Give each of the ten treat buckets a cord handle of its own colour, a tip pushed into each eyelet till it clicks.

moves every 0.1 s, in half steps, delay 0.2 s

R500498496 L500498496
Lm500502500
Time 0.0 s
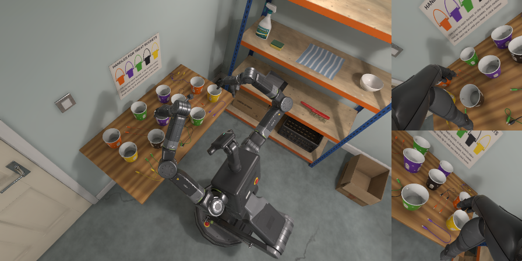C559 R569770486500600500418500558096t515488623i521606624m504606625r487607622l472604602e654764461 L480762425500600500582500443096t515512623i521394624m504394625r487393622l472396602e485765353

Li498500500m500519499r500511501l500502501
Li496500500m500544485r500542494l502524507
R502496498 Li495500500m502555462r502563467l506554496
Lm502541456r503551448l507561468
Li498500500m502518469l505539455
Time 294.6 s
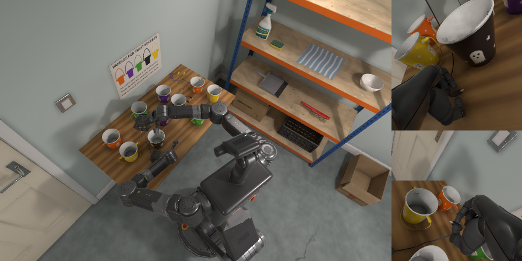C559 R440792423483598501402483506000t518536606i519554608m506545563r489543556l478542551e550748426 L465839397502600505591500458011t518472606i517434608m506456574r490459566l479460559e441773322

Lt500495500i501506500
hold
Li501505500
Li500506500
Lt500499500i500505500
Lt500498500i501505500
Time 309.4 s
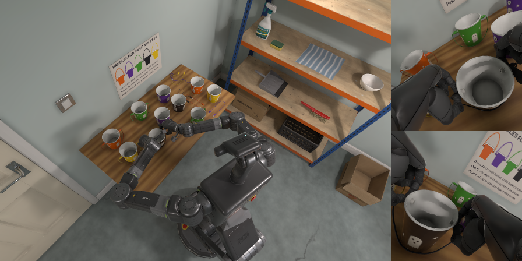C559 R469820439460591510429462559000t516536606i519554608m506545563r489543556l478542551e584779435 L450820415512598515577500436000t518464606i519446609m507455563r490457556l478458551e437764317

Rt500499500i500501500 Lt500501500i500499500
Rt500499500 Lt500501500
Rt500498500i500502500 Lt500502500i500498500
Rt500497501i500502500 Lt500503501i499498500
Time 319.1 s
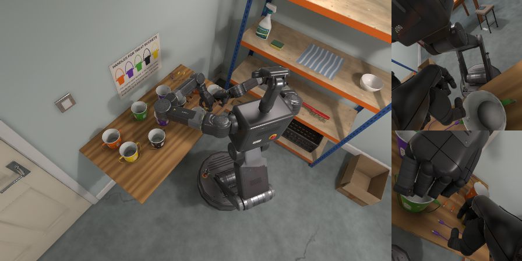C559 R560804488496600496423500564011t517528606i518566607m506543574r490541566l478539559e644766521 L538798470497600496423500564012t517472606i517434608m507457574r490460566l479461560e475752432

R502502498
R502518498
R502542500
R500572502500502500500
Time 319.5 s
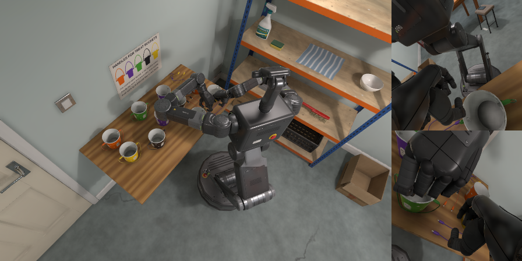C559 R560804488496600496423500564011t517528606i518566607m506543574r490541566l478539559e644766521 L538798470497600496423500564012t517472606i517434608m507457574r490460566l479461560e475752432

R500594502
R500602500e514552482
R500596498e514544482
R502582498e510538484
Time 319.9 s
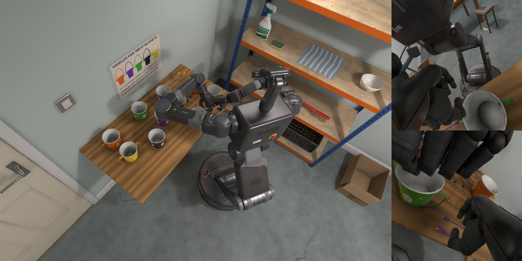C559 R560820488497600496423500564011t517528606i518566607m506543574r490541566l478539559e646774519 L538798470497600496423500564012t517472606i517434608m507457574r490460566l479461560e475752432

R502566498e510532486
R502544500
R502526500
R502516500
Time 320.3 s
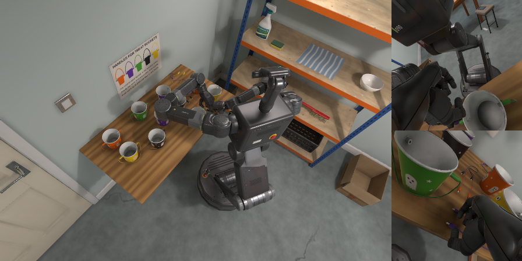C559 R559836488497600496423500564011t517528606i518566607m506543574r490541566l478539559e648781515 L538798470497600496423500564012t517472606i517434608m507457574r490460566l479461560e475752432

R504510498
R502504500
R502500500
hold
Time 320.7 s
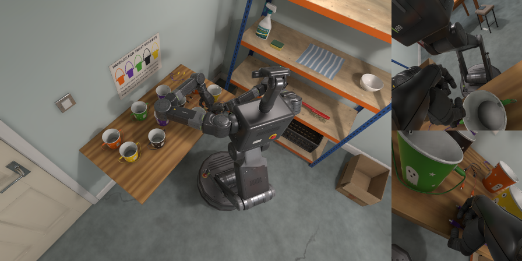C559 R559839488497600496423500564011t517528606i518566607m506543574r490541566l478539559e649784514 L538798470497600496423500564012t517472606i517434608m507457574r490460566l479461560e475752432

hold
hold
hold
hold
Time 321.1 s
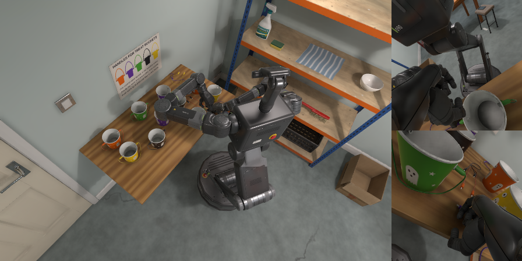C559 R559839488497600496423500564011t517528606i518566607m506543574r490541566l478539559e649784514 L538798470497600496423500564012t517472606i517434608m507457574r490460566l479461560e475752432

hold
hold
hold
hold
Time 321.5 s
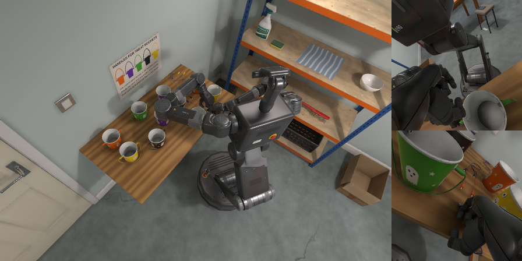C559 R559839488497600496423500564011t517528606i518566607m506543574r490541566l478539559e649784514 L538798470497600496423500564012t517472606i517434608m507457574r490460566l479461560e475752432

hold
hold
hold
hold
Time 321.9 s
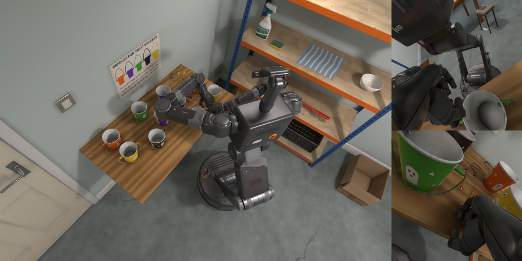C559 R559839488497600496423500564011t517528606i518566607m506543574r490541566l478539559e649784514 L538798470497600496423500564012t517472606i517434608m507457574r490460566l479461560e475752432

hold
hold
hold
hold
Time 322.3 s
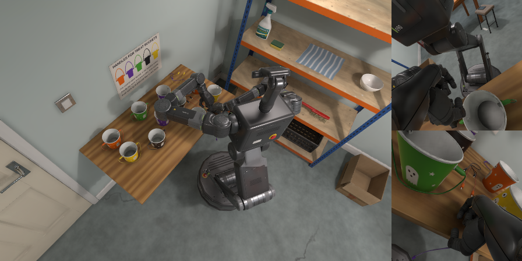C559 R559839488497600496423500564011t517528606i518566607m506543574r490541566l478539559e649784514 L538798470497600496423500564012t517472606i517434608m507457574r490460566l479461560e475752432

hold
hold
hold
hold
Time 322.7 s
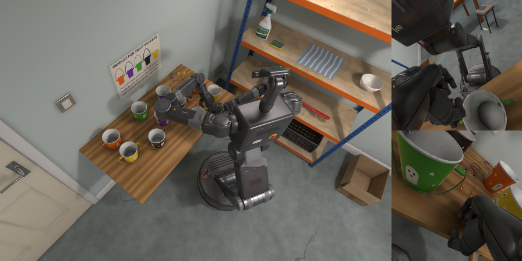C559 R559839488497600496423500564011t517528606i518566607m506543574r490541566l478539559e649784514 L538798470497600496423500564012t517472606i517434608m507457574r490460566l479461560e475752432

hold
hold
hold
hold
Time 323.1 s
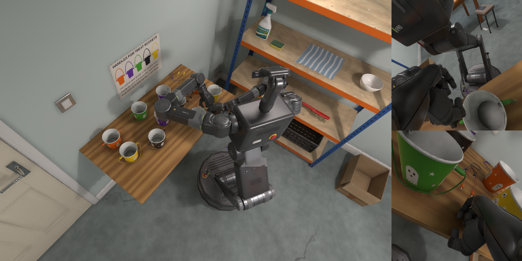C559 R559839488497600496423500564011t517528606i518566607m506543574r490541566l478539559e649784514 L538798470497600496423500564012t517472606i517434608m507457574r490460566l479461560e475752432

hold
hold
hold
hold
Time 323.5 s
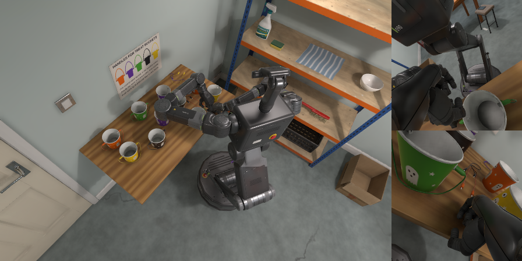C559 R559839488497600496423500564011t517528606i518566607m506543574r490541566l478539559e649784514 L538798470497600496423500564012t517472606i517434608m507457574r490460566l479461560e475752432

hold
hold
hold
hold
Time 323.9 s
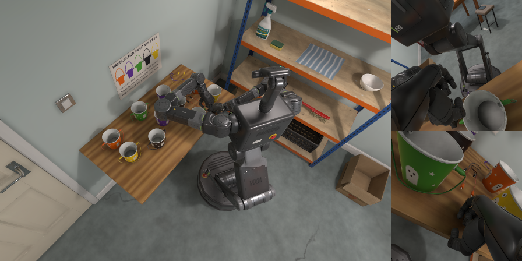C559 R559839488497600496423500564011t517528606i518566607m506543574r490541566l478539559e649784514 L538798470497600496423500564012t517472606i517434608m507457574r490460566l479461560e475752432

hold
hold
hold
hold
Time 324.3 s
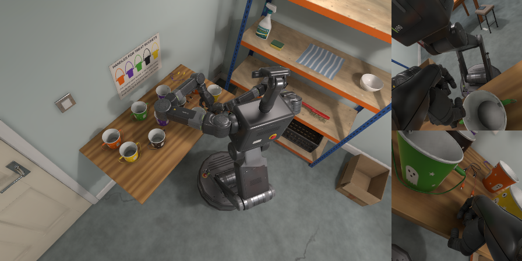C559 R559839488497600496423500564011t517528606i518566607m506543574r490541566l478539559e649784514 L538798470497600496423500564012t517472606i517434608m507457574r490460566l479461560e475752432

hold
hold
hold
hold
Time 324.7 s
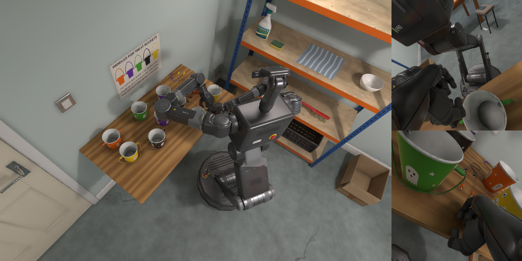C559 R559839488497600496423500564011t517528606i518566607m506543574r490541566l478539559e649784514 L538798470497600496423500564012t517472606i517434608m507457574r490460566l479461560e475752432

hold
hold
hold
hold
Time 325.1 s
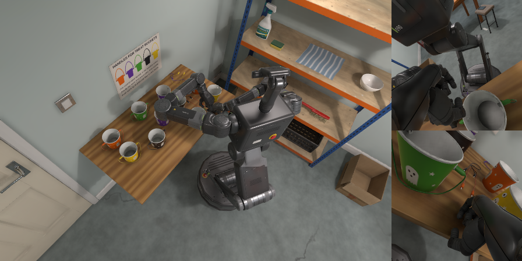C559 R559839488497600496423500564011t517528606i518566607m506543574r490541566l478539559e649784514 L538798470497600496423500564012t517472606i517434608m507457574r490460566l479461560e475752432

hold
hold
hold
hold
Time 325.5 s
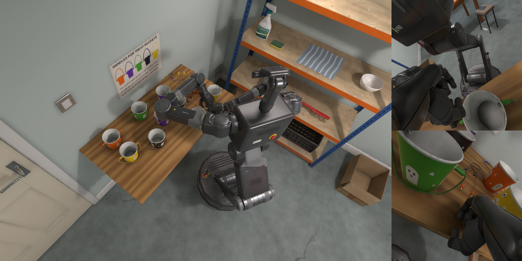C559 R559839488497600496423500564011t517528606i518566607m506543574r490541566l478539559e649784514 L538798470497600496423500564012t517472606i517434608m507457574r490460566l479461560e475752432

hold
hold
hold
hold
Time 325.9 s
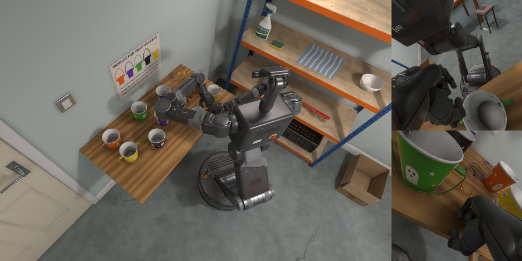C559 R559839488497600496423500564011t517528606i518566607m506543574r490541566l478539559e649784514 L538798470497600496423500564012t517472606i517434608m507457574r490460566l479461560e475752432

hold
hold
hold
hold
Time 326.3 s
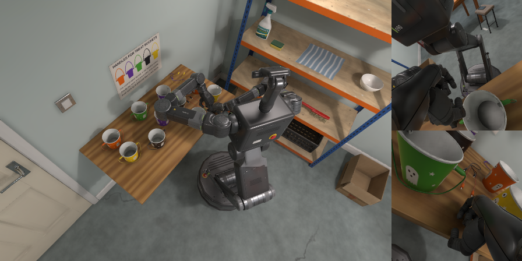C559 R559839488497600496423500564011t517528606i518566607m506543574r490541566l478539559e649784514 L538798470497600496423500564012t517472606i517434608m507457574r490460566l479461560e475752432

hold
hold
hold
hold
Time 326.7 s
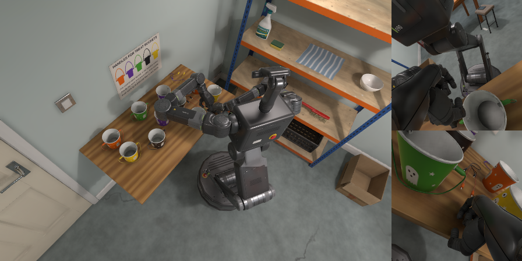C559 R559839488497600496423500564011t517528606i518566607m506543574r490541566l478539559e649784514 L538798470497600496423500564012t517472606i517434608m507457574r490460566l479461560e475752432

hold
hold
hold
hold
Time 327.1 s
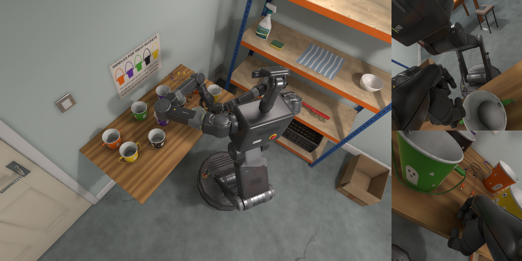C559 R559839488497600496423500564011t517528606i518566607m506543574r490541566l478539559e649784514 L538798470497600496423500564012t517472606i517434608m507457574r490460566l479461560e475752432

hold
hold
hold
hold
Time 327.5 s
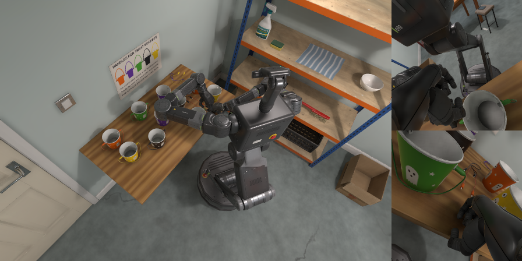C559 R559839488497600496423500564011t517528606i518566607m506543574r490541566l478539559e649784514 L538798470497600496423500564012t517472606i517434608m507457574r490460566l479461560e475752432

hold
hold
hold
hold
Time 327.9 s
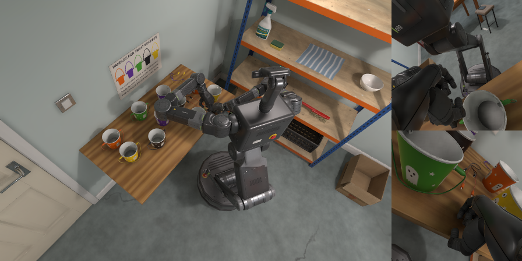C559 R559839488497600496423500564011t517528606i518566607m506543574r490541566l478539559e649784514 L538798470497600496423500564012t517472606i517434608m507457574r490460566l479461560e475752432

hold
hold
hold
hold
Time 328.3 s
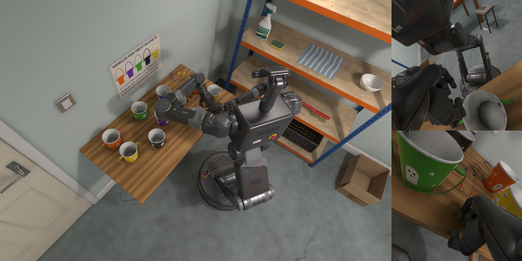C559 R559839488497600496423500564011t517528606i518566607m506543574r490541566l478539559e649784514 L538798470497600496423500564012t517472606i517434608m507457574r490460566l479461560e475752432

hold
hold
hold
hold
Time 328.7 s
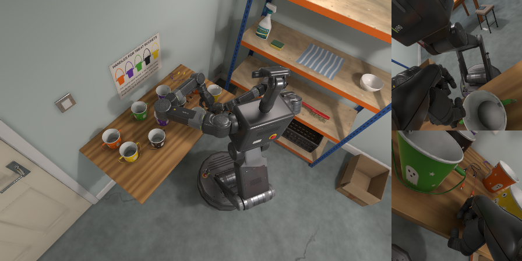C559 R559839488497600496423500564011t517528606i518566607m506543574r490541566l478539559e649784514 L538798470497600496423500564012t517472606i517434608m507457574r490460566l479461560e475752432

hold
hold
hold
hold
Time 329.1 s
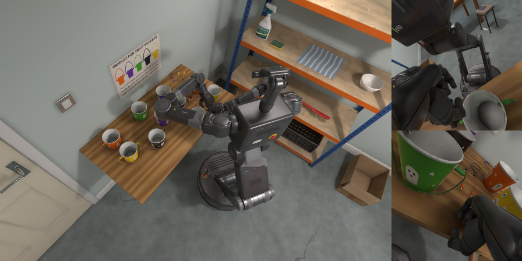C559 R559839488497600496423500564011t517528606i518566607m506543574r490541566l478539559e649784514 L538798470497600496423500564012t517472606i517434608m507457574r490460566l479461560e475752432

hold
hold
hold
hold
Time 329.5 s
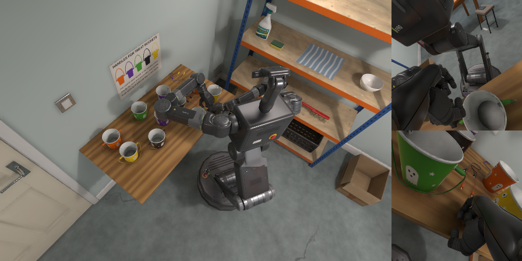C559 R559839488497600496423500564011t517528606i518566607m506543574r490541566l478539559e649784514 L538798470497600496423500564012t517472606i517434608m507457574r490460566l479461560e475752432

hold
hold
hold
hold
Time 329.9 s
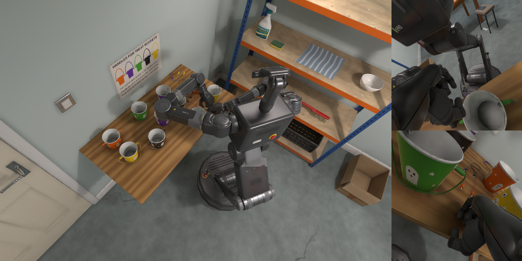C559 R559839488497600496423500564011t517528606i518566607m506543574r490541566l478539559e649784514 L538798470497600496423500564012t517472606i517434608m507457574r490460566l479461560e475752432

hold
hold
hold
hold
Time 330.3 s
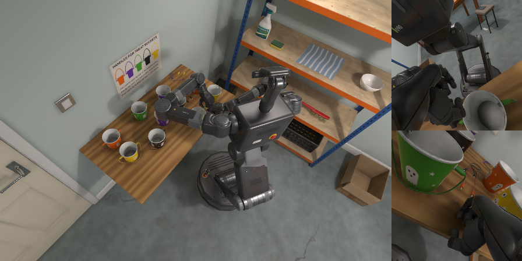C559 R559839488497600496423500564011t517528606i518566607m506543574r490541566l478539559e649784514 L538798470497600496423500564012t517472606i517434608m507457574r490460566l479461560e475752432

hold
hold
hold
hold
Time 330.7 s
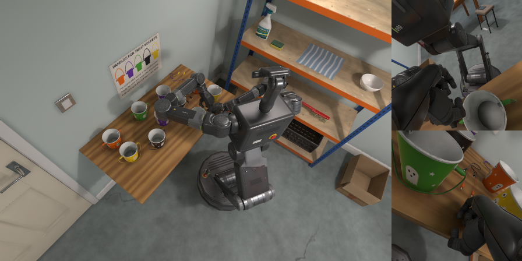C559 R559839488497600496423500564011t517528606i518566607m506543574r490541566l478539559e649784514 L538798470497600496423500564012t517472606i517434608m507457574r490460566l479461560e475752432

hold
hold
hold
hold
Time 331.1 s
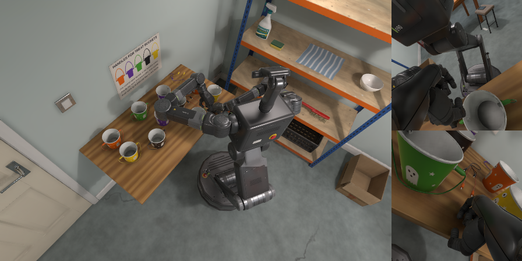C559 R559839488497600496423500564011t517528606i518566607m506543574r490541566l478539559e649784514 L538798470497600496423500564012t517472606i517434608m507457574r490460566l479461560e475752432

hold
hold
hold
hold
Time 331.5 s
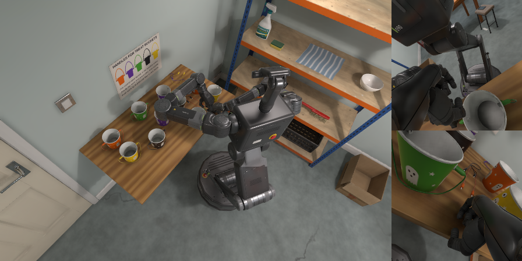C559 R559839488497600496423500564011t517528606i518566607m506543574r490541566l478539559e649784514 L538798470497600496423500564012t517472606i517434608m507457574r490460566l479461560e475752432

hold
hold
hold
hold
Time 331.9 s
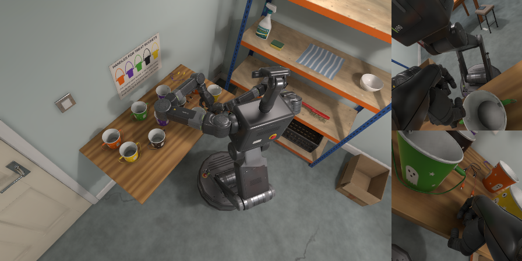C559 R559839488497600496423500564011t517528606i518566607m506543574r490541566l478539559e649784514 L538798470497600496423500564012t517472606i517434608m507457574r490460566l479461560e475752432

hold
hold
hold
hold
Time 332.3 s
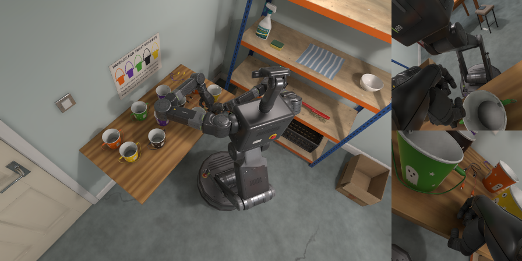C559 R559839488497600496423500564011t517528606i518566607m506543574r490541566l478539559e649784514 L538798470497600496423500564012t517472606i517434608m507457574r490460566l479461560e475752432

hold
hold
hold
hold
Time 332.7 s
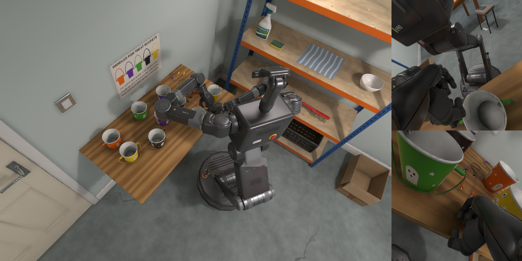C559 R559839488497600496423500564011t517528606i518566607m506543574r490541566l478539559e649784514 L538798470497600496423500564012t517472606i517434608m507457574r490460566l479461560e475752432

hold
hold
hold
hold
